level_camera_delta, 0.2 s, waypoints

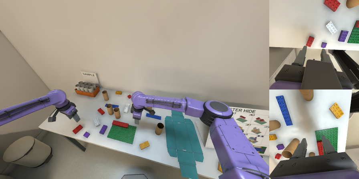R 22 594 343, -1 100 1, -23 1 -97, 51. L -405 570 333, 1 100 -1, 93 -1 -37, 51. Base. Camera 719, 0 68 74, 100 0 0

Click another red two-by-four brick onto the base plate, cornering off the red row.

R560459496499500499500 L479563492501519501500 B500500500
